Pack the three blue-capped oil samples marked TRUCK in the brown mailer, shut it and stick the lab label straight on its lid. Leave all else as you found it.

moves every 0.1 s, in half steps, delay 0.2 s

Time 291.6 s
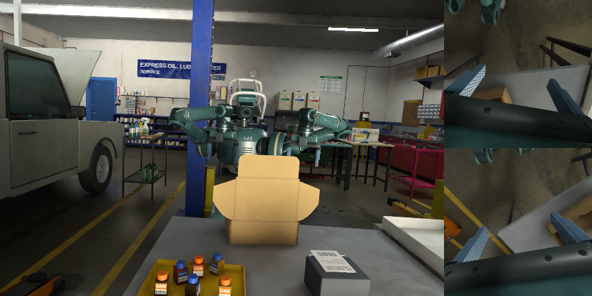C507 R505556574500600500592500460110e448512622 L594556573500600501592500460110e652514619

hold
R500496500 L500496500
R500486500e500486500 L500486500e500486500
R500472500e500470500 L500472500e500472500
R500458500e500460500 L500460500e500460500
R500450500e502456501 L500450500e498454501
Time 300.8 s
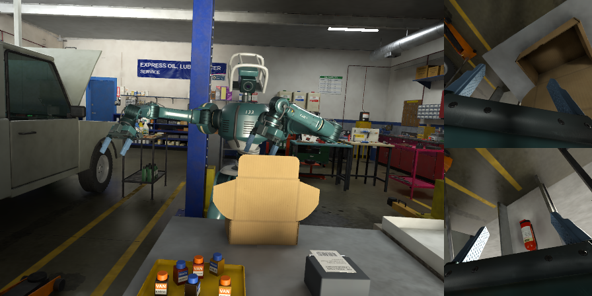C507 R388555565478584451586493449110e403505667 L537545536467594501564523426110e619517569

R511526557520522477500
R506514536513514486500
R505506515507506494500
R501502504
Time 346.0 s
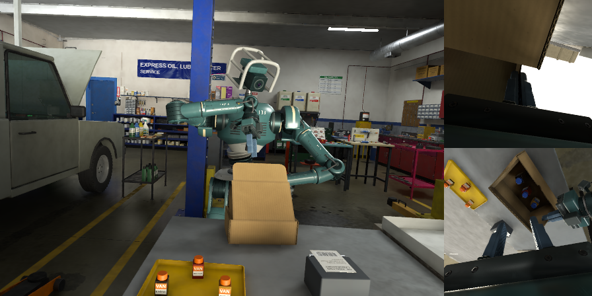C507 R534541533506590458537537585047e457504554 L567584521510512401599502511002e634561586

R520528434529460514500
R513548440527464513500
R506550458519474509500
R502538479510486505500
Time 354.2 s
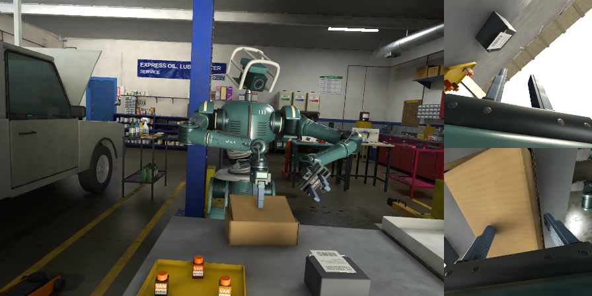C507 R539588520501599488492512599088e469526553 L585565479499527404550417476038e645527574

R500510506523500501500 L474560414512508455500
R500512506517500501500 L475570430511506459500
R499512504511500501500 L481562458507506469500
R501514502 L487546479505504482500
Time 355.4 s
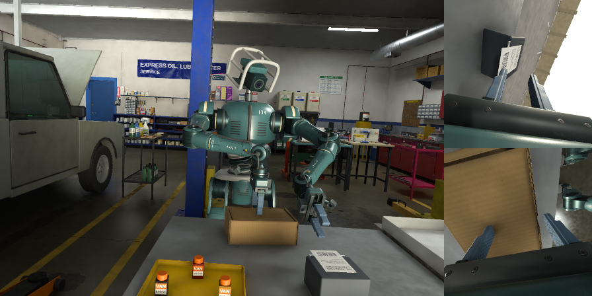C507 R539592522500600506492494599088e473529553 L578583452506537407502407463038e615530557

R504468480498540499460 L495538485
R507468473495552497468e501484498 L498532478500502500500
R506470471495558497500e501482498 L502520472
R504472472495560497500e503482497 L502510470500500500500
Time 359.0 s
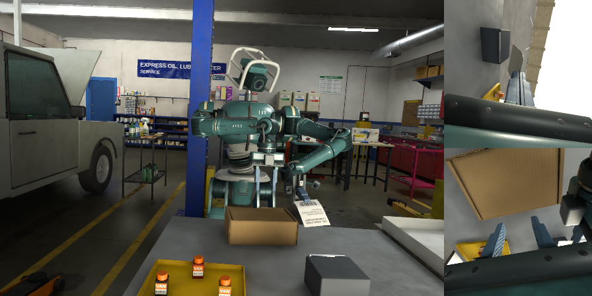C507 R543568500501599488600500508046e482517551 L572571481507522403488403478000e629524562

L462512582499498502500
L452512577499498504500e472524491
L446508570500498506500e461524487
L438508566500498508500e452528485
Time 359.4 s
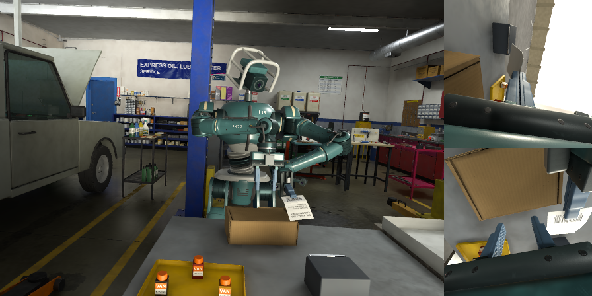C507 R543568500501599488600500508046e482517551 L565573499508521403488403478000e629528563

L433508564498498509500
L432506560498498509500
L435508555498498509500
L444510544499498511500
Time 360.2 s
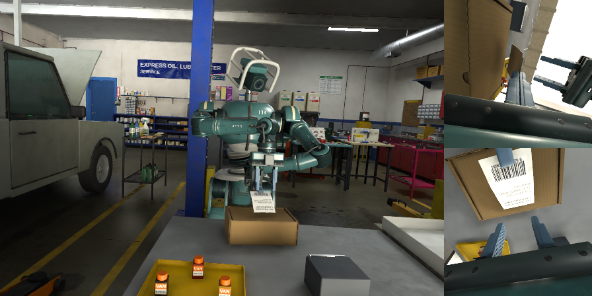C507 R543568500501599488600500508046e482517551 L541577522508521403501402479000e608543560

L500504500
hold
hold
R499512498 L503510495e499498498
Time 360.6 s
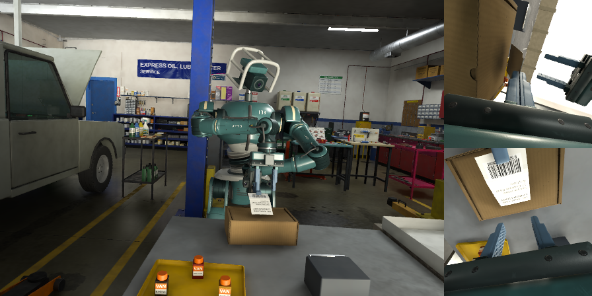C507 R543568500501599488600500508046e482517551 L540578522508521403502402479000e606544560

R499528498 L504522493e500502500
R499550496 L503532491e499508504
R498568494 L502534491
R498578494500502500500 L501532496
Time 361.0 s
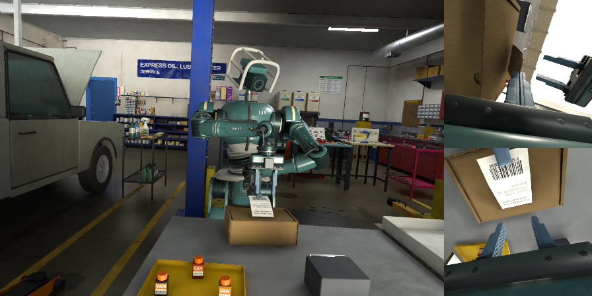C507 R543570500501599488600500508046e482518551 L541581521508521403502402479000e606545560

R499578496 L500526500
R499562496 L500514500
R499544496
R499526498
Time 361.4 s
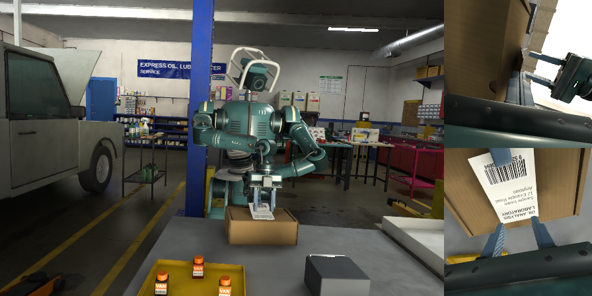C507 R542588499501599488600500507046e484526553 L541588520508521403502402479000e606547561

R500518500
hold
hold
L498500501500502500512
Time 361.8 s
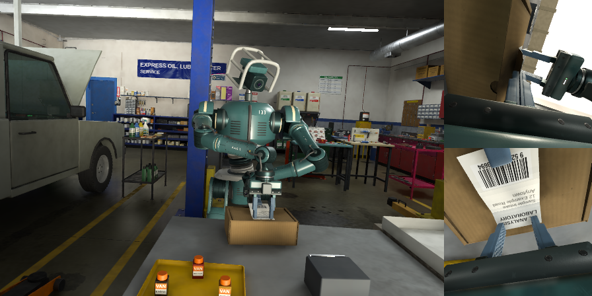C507 R542592498501599488600500507046e485529553 L541588520508521403502402479000e606548562

hold
hold
L500500500
hold
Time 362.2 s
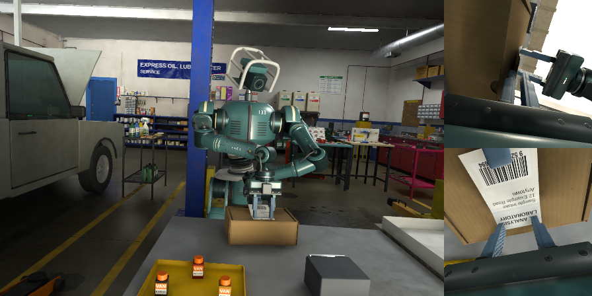C507 R542592498501599488600500507046e485529553 L541588520508521402502402479010e606548562

L497498503
L495496504
L493494511
L495496518
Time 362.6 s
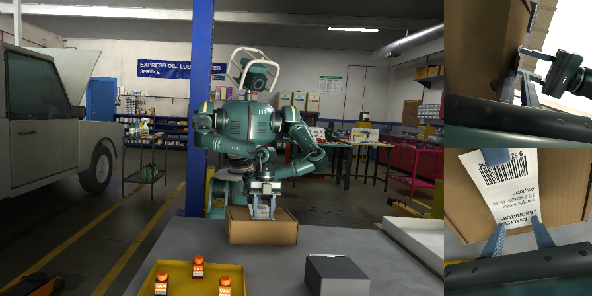C507 R542592498501599488600500507046e485529553 L540587521507521402502402479012e606548561

L495498526
L497500532502498499500
L497506540504498501500e488510503
L498516542506500500500
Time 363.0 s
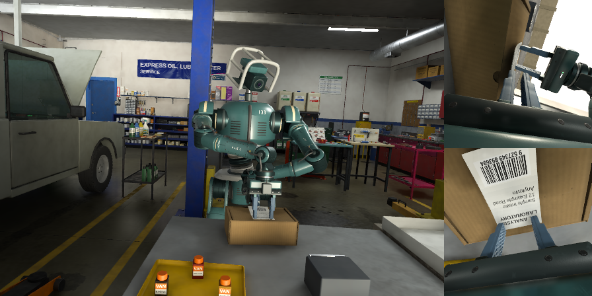C507 R542592498501599488600500507046e485529553 L539586526507521402502402479012e605549562

L498534530
L500546513502500501500
L499548498
L502544491
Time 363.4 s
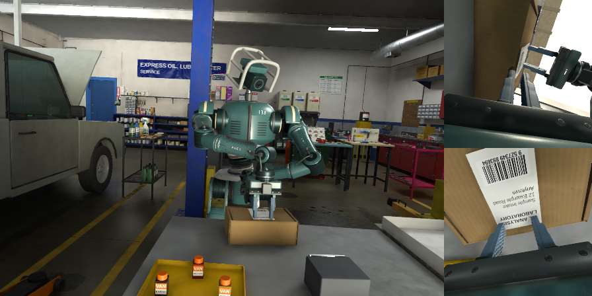C507 R542592498501599488600500507046e485529553 L539591533507524403502403476012e603552563

L502534487
L500524487
L500512492
hold
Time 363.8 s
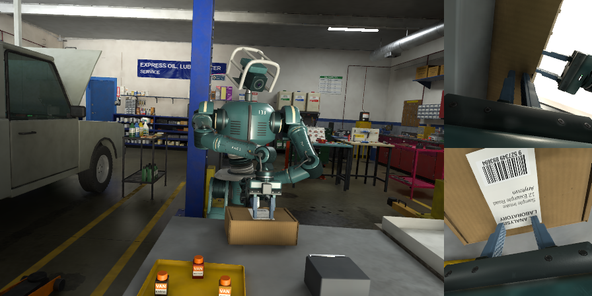C507 R542592498501599488600500507046e485529553 L539599531507524403502403476012e602556566

hold
L501502496502500499500
hold
R499508511
R498508521
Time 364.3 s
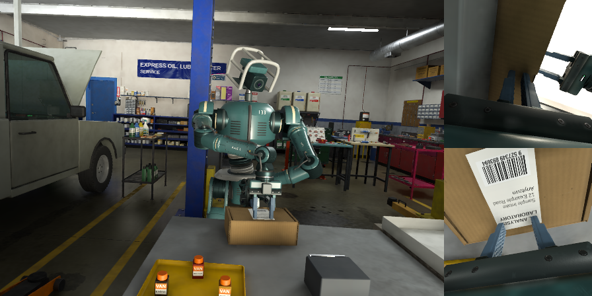C507 R542592498501599488600500507046e485529553 L539600531507524403502403476012e602556566

R498508534
R497508540
R498510542
R498510542
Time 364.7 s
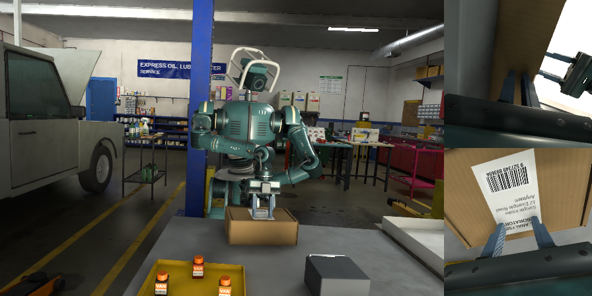C507 R542592502501599487600500507046e481530553 L539600531507524403502403476012e602556566

R498510542
R498510542
R498510542
R497510545
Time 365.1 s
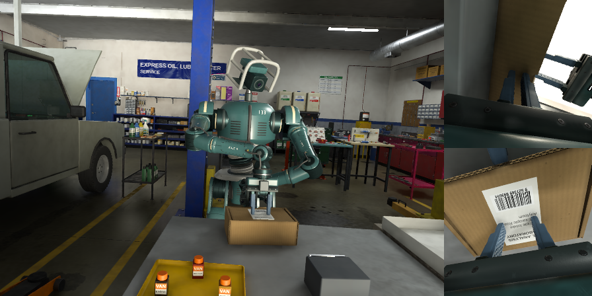C507 R541592509501599486600500507046e476531554 L539600531507525403502403476012e602556566

R497512545
R498512542
R497512540
R498512536
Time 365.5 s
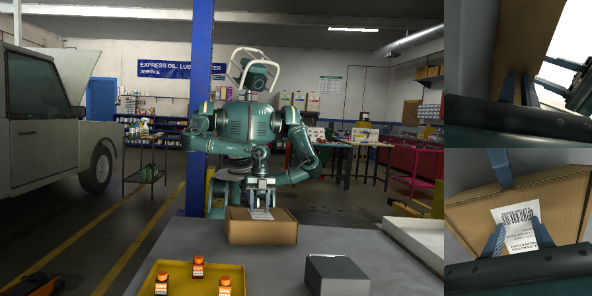C507 R541592517501599486600500507046e472533554 L539600531507525403502403475012e602556566

R499512525
R498512515504500501500
hold
hold
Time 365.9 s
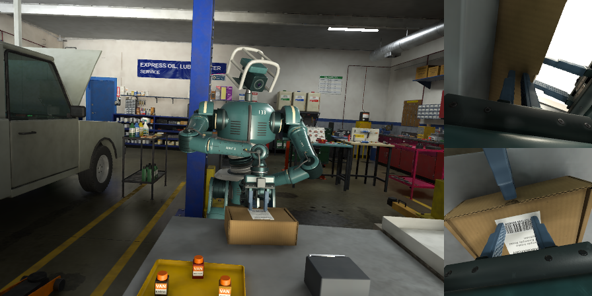C507 R541592521501599486600500507046e469533555 L539600531507525403502403475012e602556566

R498498509 L501498504
R498482509504500501534 L499496517500500500538
R501450502 L498494536
R502424499 L496490551e499526519
R502414499 L494488558e503540532
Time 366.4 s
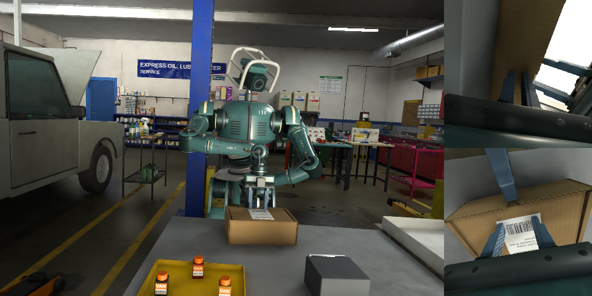C507 R540591522501599488600500507051e469533554 L539600533507525403502403475016e602557566

R500418500 L496486556e506544540
R499436498 L496488543e503534532
R500458500 L498492528e500522521
R502480499 L498496513e499512511
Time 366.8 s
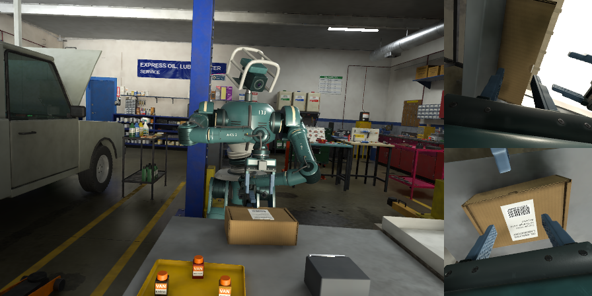C507 R540574522501599488600500507080e469525553 L538597544507525404502403475050e602564572

hold
hold
hold
hold
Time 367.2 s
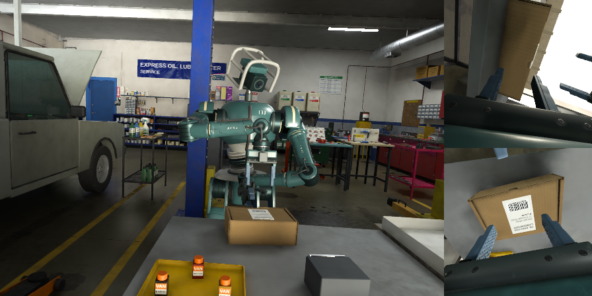C507 R541569522501599488600500507080e469522552 L537596548508525403502403475050e603567575

hold
hold
hold
hold
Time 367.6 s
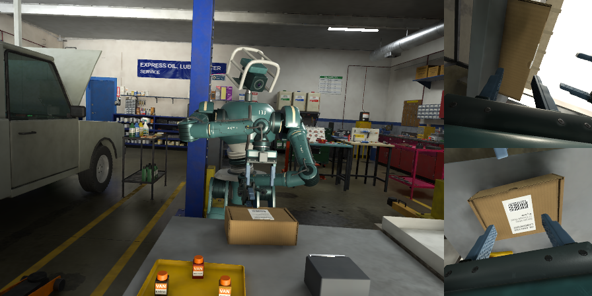C507 R541569522501599488600500507080e469522552 L537596548508525403502403475050e603567575

hold
hold
hold
hold
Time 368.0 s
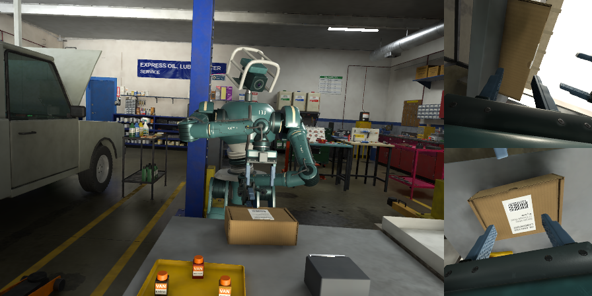C507 R541569522501599488600500507080e469522552 L537596548508525403502403475050e603567575

done
